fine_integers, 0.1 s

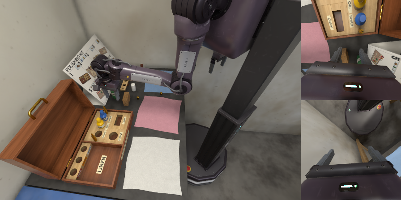R 153 -189 933, 0 0 -100, 0 100 0, 110. L 343 461 943, 0 -1 -100, 83 56 -1, 54. Base. Camera -237 602 1508, 56 -37 -74, -60 -80 -5
15309,-18850,93299,-1,-31391,-1,11000,34264,46086,94310,14726,27730,-105,5422,0,0,0

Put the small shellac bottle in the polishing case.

15292,-18876,93298,0,-31381,8,11000,35755,43442,94217,14734,27716,-91,5422,20,17,0
